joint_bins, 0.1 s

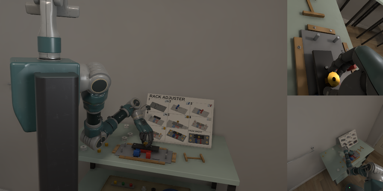R joints 23 4 58 96 -59 -114 87, 245 -519 909, -1 -1 -100, -97 -24 1, 27, tips 17 24 124, 24 67 126, 5 66 127, -10 43 56, -22 41 51. Torso joints 815. Base. Camera -828 109 1478, 85 -47 -23, -47 -88 7

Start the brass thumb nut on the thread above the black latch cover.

128 128 128 128 128 128 128 109 127 124 128 128 134 128 129 135 128 128 128 130 128 126 129 128 128 128 128
